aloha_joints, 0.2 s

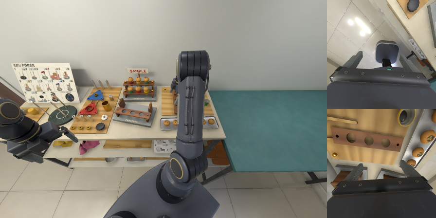R joints 12 29 -40 83 20 64 62, 427 -493 119, 13 20 -97, -89 46 -2, 110. L joints -22 16 -2 96 -19 77 26, 420 148 250, 0 0 -100, 0 -100 0, 110. Torso joints 538. Base. Head -41 50. Camera 31 -52 687, 48 -42 -77, -66 -75 0
[-0.387, 0.275, -0.037, 1.669, -0.327, 1.335, 0.450, 1.00, 0.213, 0.501, -0.706, 1.450, 0.353, 1.118, 1.074, 1.00, 0.538, 0.000, 0.000, 0.000, -0.716, 0.874]

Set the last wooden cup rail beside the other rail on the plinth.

[-0.387, 0.275, -0.037, 1.668, -0.327, 1.336, 0.450, 1.00, 0.318, 0.579, -0.701, 1.317, 0.442, 1.177, 1.131, 1.00, 0.538, 0.000, 0.000, 0.000, -0.715, 0.874]
